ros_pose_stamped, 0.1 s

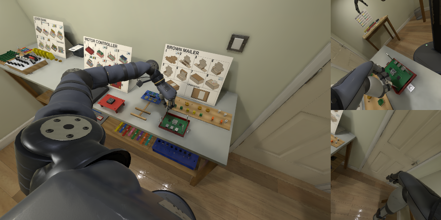R 358 -452 331, 0 0 -100, 100 0 0, 96, tips 15 -12 123, 21 106 124, 4 106 125, -13 107 122, -28 104 102. L 477 324 95, 0 -7 -100, 3 100 -7, 3, tips 16 -38 124, 24 -57 125, 7 -55 125, -10 -42 56, -22 -42 51. Base. Head 38 50. Camera 110 48 622, 50 40 -77, 62 -78 0
right_pose: {position: {x: 0.3575, y: -0.4517, z: 0.3310}, orientation: {x: -0.707, y: -0.707, z: 0.000, w: 0.001}}
right_gripper: {position: 0.0960}
right_thumb: {thumb_x: 0.0149, thumb_y: -0.0120, thumb_z: 0.1231}
right_index: {index_x: 0.0211, index_y: 0.1056, index_z: 0.1242}
right_middle: {middle_x: 0.0039, middle_y: 0.1062, middle_z: 0.1253}
right_ring: {ring_x: -0.0126, ring_y: 0.1067, ring_z: 0.1216}
right_little: {little_x: -0.0282, little_y: 0.1044, little_z: 0.1022}
left_pose: {position: {x: 0.4774, y: 0.3235, z: 0.0954}, orientation: {x: -0.017, y: -0.999, z: 0.033, w: 0.001}}
left_gripper: {position: 0.0032}
left_thumb: {thumb_x: 0.0156, thumb_y: -0.0375, thumb_z: 0.1239}
left_index: {index_x: 0.0242, index_y: -0.0567, index_z: 0.1254}
left_middle: {middle_x: 0.0065, middle_y: -0.0548, middle_z: 0.1252}
left_ring: {ring_x: -0.0100, ring_y: -0.0424, ring_z: 0.0560}
left_little: {little_x: -0.0219, little_y: -0.0420, little_z: 0.0510}
base: {forward: 0.0000, left: 0.0000, turn_left: 0.000}
head: {pan: 0.670, tilt: 0.880}

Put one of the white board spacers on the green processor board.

right_pose: {position: {x: 0.3575, y: -0.4520, z: 0.3310}, orientation: {x: -0.707, y: -0.707, z: 0.000, w: 0.000}}
left_pose: {position: {x: 0.4776, y: 0.3235, z: 0.0923}, orientation: {x: -0.017, y: -0.999, z: 0.033, w: 0.001}}
left_gripper: {position: 0.0000}
left_thumb: {thumb_x: 0.0161, thumb_y: -0.0479, thumb_z: 0.1200}
left_index: {index_x: 0.0227, index_y: -0.0506, index_z: 0.1233}
left_middle: {middle_x: 0.0062, middle_y: -0.0497, middle_z: 0.1229}
left_ring: {ring_x: -0.0105, ring_y: -0.0419, ring_z: 0.0566}
left_little: {little_x: -0.0212, little_y: -0.0412, little_z: 0.0516}
head: {pan: 0.667, tilt: 0.880}
